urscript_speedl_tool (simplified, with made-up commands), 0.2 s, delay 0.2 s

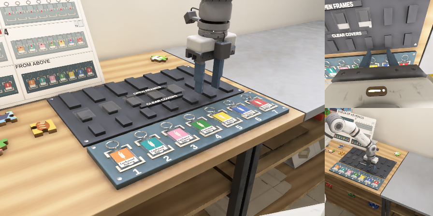R 114 279 641, 0 100 0, 82 0 58, 44. Camera 317, 1 47 88, 100 -2 0

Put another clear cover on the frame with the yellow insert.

speedl(in_tool([0.137, -0.045, 0.022, 0.00, 0.00, 0.00]), a=5)
rq_move(152)
